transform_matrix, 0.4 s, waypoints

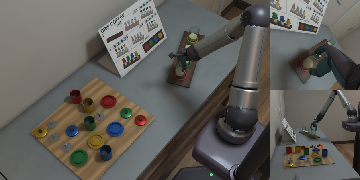R 476 -258 977, 0 0 -100, 73 -69 0, 51, tips 15 13 124, 24 79 126, 6 78 125, -10 42 56, -22 42 51. Base. Camera -35 720 2180, 39 -46 -80, -76 -65 0
matrix: 0.687 0.726 0.001 0.476 0.726 -0.687 0.003 -0.258 0.003 -0.001 -1.000 0.977; gripper: 0.051; thumb: 0.015 0.013 0.124; index: 0.024 0.079 0.126; middle: 0.006 0.078 0.125; ring: -0.010 0.042 0.056; little: -0.022 0.042 0.051
base: 0.000 0.000 0.000

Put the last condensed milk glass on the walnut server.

matrix: 0.692 0.722 0.004 0.475 0.722 -0.692 -0.001 -0.272 0.002 0.003 -1.000 0.969; gripper: 0.037; thumb: 0.016 0.032 0.121; index: 0.023 0.067 0.124; middle: 0.006 0.068 0.123; ring: -0.010 0.041 0.057; little: -0.021 0.040 0.052
